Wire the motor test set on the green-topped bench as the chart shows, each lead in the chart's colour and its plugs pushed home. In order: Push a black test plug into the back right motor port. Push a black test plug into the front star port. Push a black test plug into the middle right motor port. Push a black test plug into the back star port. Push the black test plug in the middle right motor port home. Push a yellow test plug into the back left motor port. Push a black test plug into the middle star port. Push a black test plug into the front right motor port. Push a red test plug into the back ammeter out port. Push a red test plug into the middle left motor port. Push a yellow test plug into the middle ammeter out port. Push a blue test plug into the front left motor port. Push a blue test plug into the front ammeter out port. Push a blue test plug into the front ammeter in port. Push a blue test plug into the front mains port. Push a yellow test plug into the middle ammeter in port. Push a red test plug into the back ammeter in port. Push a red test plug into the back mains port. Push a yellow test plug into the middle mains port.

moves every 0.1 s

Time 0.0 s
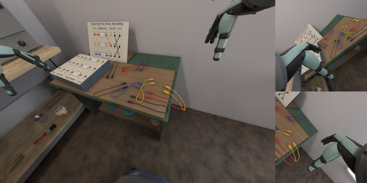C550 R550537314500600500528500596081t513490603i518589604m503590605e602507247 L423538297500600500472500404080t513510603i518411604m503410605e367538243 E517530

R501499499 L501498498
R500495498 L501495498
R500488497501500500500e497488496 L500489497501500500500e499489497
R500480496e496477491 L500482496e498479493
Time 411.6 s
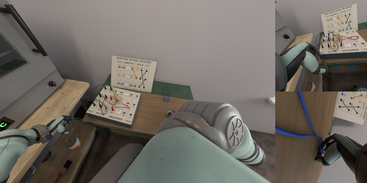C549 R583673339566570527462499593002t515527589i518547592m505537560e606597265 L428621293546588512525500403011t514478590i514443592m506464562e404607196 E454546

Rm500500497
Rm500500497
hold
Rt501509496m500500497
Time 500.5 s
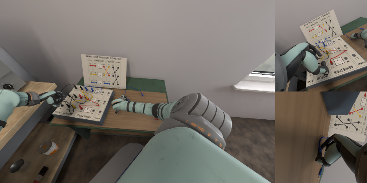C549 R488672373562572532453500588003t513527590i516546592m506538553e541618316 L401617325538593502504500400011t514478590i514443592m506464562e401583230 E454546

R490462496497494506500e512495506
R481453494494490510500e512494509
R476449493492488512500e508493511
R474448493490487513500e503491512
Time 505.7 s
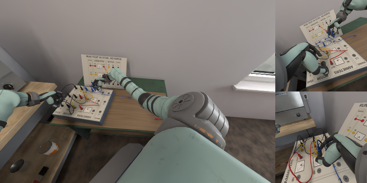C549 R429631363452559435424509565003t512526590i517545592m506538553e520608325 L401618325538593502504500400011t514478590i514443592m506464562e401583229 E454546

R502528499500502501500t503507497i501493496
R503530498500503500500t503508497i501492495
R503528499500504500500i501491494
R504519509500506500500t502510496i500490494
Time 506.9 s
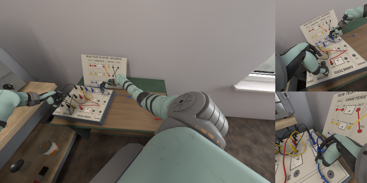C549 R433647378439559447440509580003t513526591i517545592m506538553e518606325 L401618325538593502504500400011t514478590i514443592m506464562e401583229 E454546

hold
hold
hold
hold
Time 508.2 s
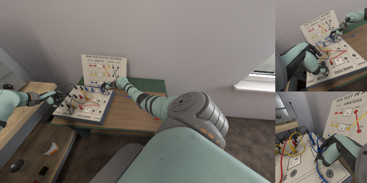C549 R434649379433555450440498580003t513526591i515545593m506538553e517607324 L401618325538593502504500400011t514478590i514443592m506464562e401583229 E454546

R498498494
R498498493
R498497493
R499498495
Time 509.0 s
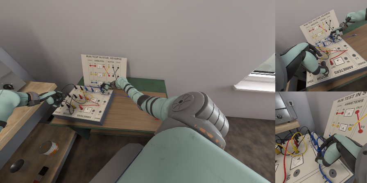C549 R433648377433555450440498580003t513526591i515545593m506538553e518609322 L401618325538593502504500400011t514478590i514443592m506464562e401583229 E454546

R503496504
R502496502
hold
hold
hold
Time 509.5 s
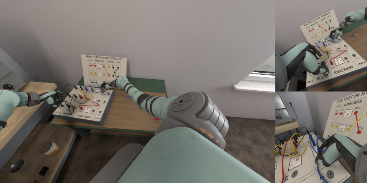C549 R434648379433555450440498580003t513526591i515545593m506538553e518608323 L401618325538593502504500400011t514478590i514443592m506464562e401583229 E454546

R500500500500500498500
R500502501500501496500
R501502500500501497500
R501500498500500499500
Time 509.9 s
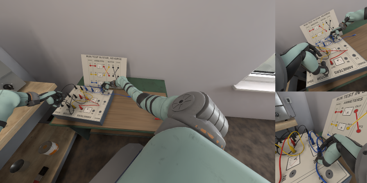C549 R434649379434557451440501580003t513526591i515545593m506538553e517607324 L401618325538593502504500400011t514478590i514443592m506464562e401583229 E454546

R500499495
R499498493
R499498491t501506497i502493495
R498498489i501493496
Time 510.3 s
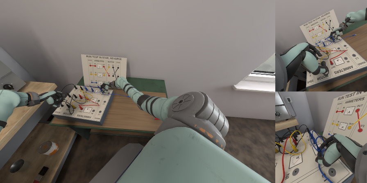C549 R433650377435557451440501580003t512526590i517545593m506538553e518609323 L401618325538593502504500400011t514478590i514443592m506464562e401583229 E454546

R498498488i501494496
R498498490
R499498494
R500498497
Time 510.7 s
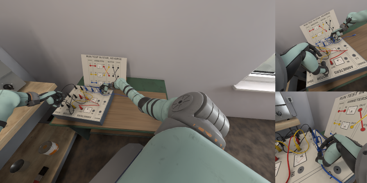C549 R432650374435557451440501580003t512526590i516546593m506538553e520611320 L401618325538593502504500400011t514478590i514443592m506464562e401583229 E454546

hold
hold
hold
hold
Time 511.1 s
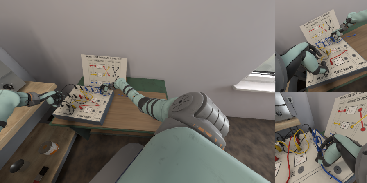C549 R432650374435557451440501580003t512526590i516546593m506538553e520611320 L401618325538593502504500400011t514478590i514443592m506464562e401583229 E454546

R501495501498500500500
R502494504497500500500
R503495507496500500500
R503496508495500500500
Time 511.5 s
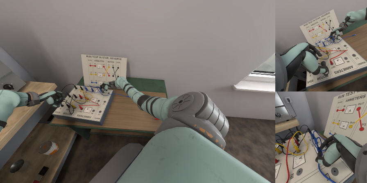C549 R433648376435554447440505580003t512526590i516546593m506538553e519609322 L401618325538593502504500400011t514478590i514443592m506464562e401583229 E454546

R502497507495500500500
R502497505496500500500
R502498502t501505498
hold
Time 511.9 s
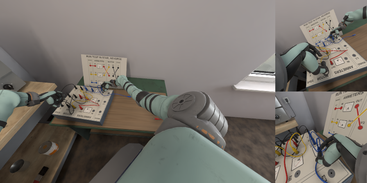C549 R434648378435552445440509579003t512526590i516545593m506538553e516605326 L401618325538593502504500400011t514478590i514443592m506464562e401583229 E454546

hold
hold
R500498498499500500500
R501499497498500501500
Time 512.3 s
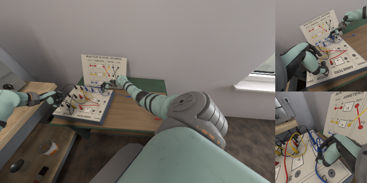C549 R434648378434551444440510579003t512526590i516545592m506538553e516605326 L401618325538593502504500400011t514478590i514443592m506464562e401583229 E454546

R501500497
R501503498
R500503498
R500502498
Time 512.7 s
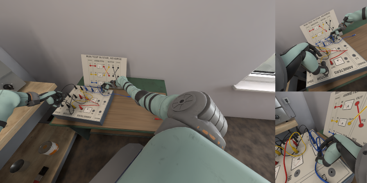C549 R433650378434550444440510579003t513526590i516545592m506538553e515604326 L401617325538593502504500400011t514478590i514443592m506464562e401583229 E454546

Rt501506498i501493496
Rt501505498
Rt501506498
Rt501507497i501492495
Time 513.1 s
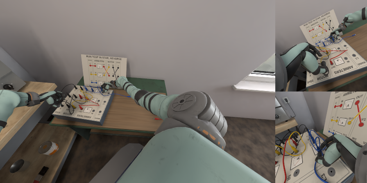C549 R433651378434550444440510579003t513526590i517545592m506538553e514603327 L401618325538593502504500400011t514478590i514443592m506464562e401583229 E454546

Rt501508497i501491495
R501498498
Rt502509496i500491494
Rt502511495i500490493
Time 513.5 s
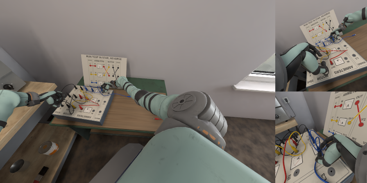C549 R434651378434550444440510579003t512526590i517545592m506538553e515603327 L401618325538593502504500400011t514478590i514443592m506464562e401583229 E454546

Rt502513494i501487491
R501500498t503519490i503482486
R502502498t504519489
R502503497t504520489i504481485
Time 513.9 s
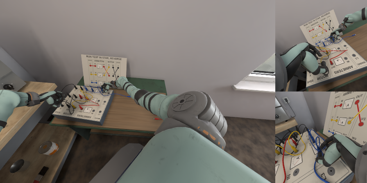C549 R434651378434550444440510579002t512527590i516545593m506538553e514603327 L401617325538593502504500400011t514478590i514443592m506464562e401583230 E454546

R501504498
R501503498
R502503498
hold
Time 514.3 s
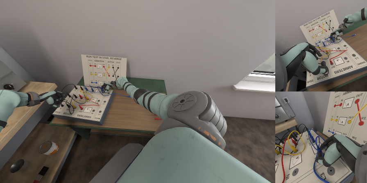C549 R434652379434550444440510579003t512527590i516545593m506538553e513602328 L401618325538593502504500400011t514478590i514443592m506464562e401583230 E454546

R502503497
hold
hold
Rt504519490
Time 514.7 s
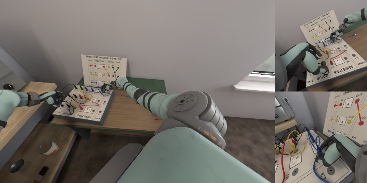C549 R433652379434550444440510579003t512527590i516545593m506538553e513602328 L401618325538593502504500400011t514478590i514443592m506464562e401583230 E454546

R501501498t502510496i502490494
R501500498t500499500i500499500
R501499498i500501500
R501498498t500498500i500502500
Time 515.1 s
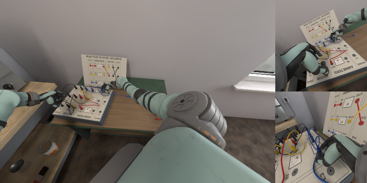C549 R434652379434550444440510579004t512525591i515546593m506538553e513602327 L401618325538593502504500400011t514478590i514443592m506464562e401583229 E454546

R501494497t500498500i500503500
R501491496t500496500i500504500
R501489496i499507499m500499504
R501489496t501499500i499505499m500498506
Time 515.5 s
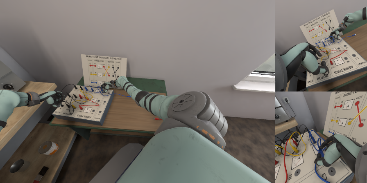C549 R434649378434550444440510579011t512521591i515552592m506537555e516605326 L401617325538593502504500400011t514478590i514443592m506464562e401583229 E454546

R501491497t502502500m500499506
R501494498t502504500m499500505
R501496498
Rm500500503
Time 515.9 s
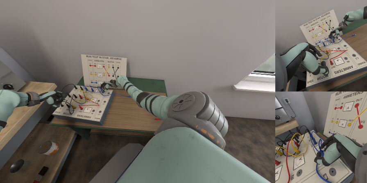C549 R434648377434550444440510579008t514525591i515554592m505537561e517606325 L401618325538593502504500400011t514478590i514443592m506464562e401583229 E454546

hold
Rm500500501
Rt500501500i500497500
Rt500504500i501494500
R501498499
R501499499
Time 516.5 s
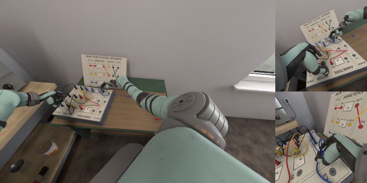C549 R434648377434550444440510579002t514528591i515549592m505536562e517606325 L401618325538593502504500400011t514478590i514443592m506464562e401583229 E454546

hold
Rt500502500
R501499498t500500499i500497499
R501500498t501505497i501493496m500500498
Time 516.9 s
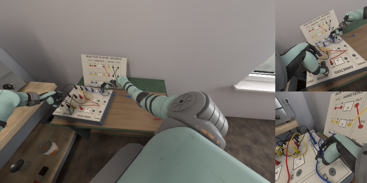C549 R434648378434550444440510579000t515530591i516548592m505536562e517606325 L401618325538593502504500400011t514478590i514443592m506464562e401583229 E454546

R501502498t500500499i500499499m500501500
R500503498t501504498i501496498m500500499
R500504498t501507497i501494497m500500498
R500505497t501510496i501493497
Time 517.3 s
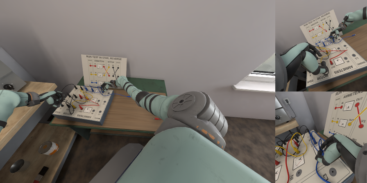C549 R433649378434550444440510579000t515530589i516545590m505537561e516605326 L401617325538593502504500400011t514478590i514443592m506464562e401583230 E454546

R500507497m500500497
R500508497t501509497m500500497
Rt501508497
R501505498t501507497i501495499m500500497
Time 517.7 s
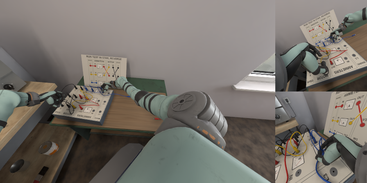C549 R433650378434550444440509579000t515531589i516544589m505537557e514604326 L401618325538593502504500400011t514478590i514443592m506464562e401583230 E454546

hold
R502505497t500506497i500497500m500500498
Rm500500498
Rt500505498m500501498
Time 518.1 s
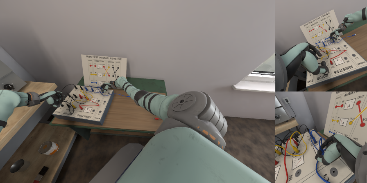C549 R432650378434550444440509579000t516531589i516543588m505537554e514604327 L401618325538593502504500400011t514478590i514443592m506464562e401583230 E454546

Ri500498501
R501499500500500500500
hold
hold
